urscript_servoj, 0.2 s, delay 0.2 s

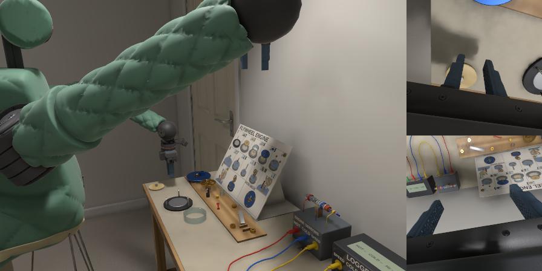R joints 122 34 -96 96 -63 98 -117, 736 -85 560, 0 0 -100, 0 100 0, 110. L joints 101 71 -123 128 78 -70 55, 566 369 64, 0 0 -100, -5 -100 0, 32. Torso joints 689. Base. Camera 178 -965 615, 37 89 -26, 92 -40 -5
servoj([2.1279, 0.5872, -1.6823, 1.6795, -1.0940, 1.7169, -2.0396]) # right
rq_move(0) # right
servoj([1.7558, 1.2365, -2.1446, 2.2285, 1.3599, -1.2134, 0.9610]) # left
rq_move(182) # left
set_torso([0.689])
set_base([0.000, 0.000, 0.0000])

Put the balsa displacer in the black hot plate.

servoj([1.7387, 1.3425, -2.1505, 2.3227, 1.2982, -1.2379, 0.9638]) # left
